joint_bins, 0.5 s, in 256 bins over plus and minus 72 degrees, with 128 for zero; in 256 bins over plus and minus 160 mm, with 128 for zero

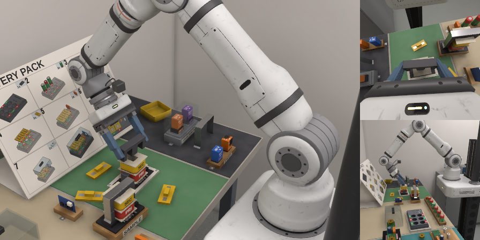R joints -2 43 97 2 79 2, 486 20 107, -63 1 -77, 3 100 0, 80. Torso joints 555. Base. Camera -185 771 820, 48 -69 -54, -81 -58 2

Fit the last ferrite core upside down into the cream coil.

125 133 123 123 135 124 162 128 128 128 128
